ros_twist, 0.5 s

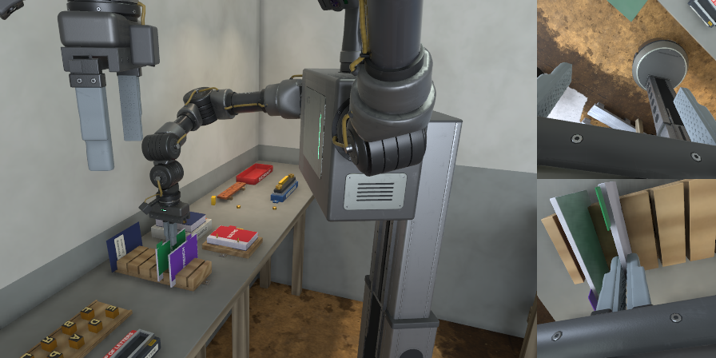R 499 -228 117, 1 0 -100, 90 -43 0, 4. L 427 444 573, 0 0 -100, 0 -100 0, 110. Base. Camera 307 857 668, -8 -95 -31, -100 8 2

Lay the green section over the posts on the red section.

right_twist: {linear: {x: -0.006, y: -0.005, z: 0.208}, angular: {x: 0.04, y: 0.01, z: -0.02}}
right_gripper: {position: 0.000}
left_twist: {linear: {x: 0.000, y: 0.000, z: 0.000}, angular: {x: 0.00, y: 0.00, z: 0.00}}
left_gripper: {position: 0.110}
cmd_vel: {linear: {x: 0.000, y: 0.000}, angular: {z: 0.000}}
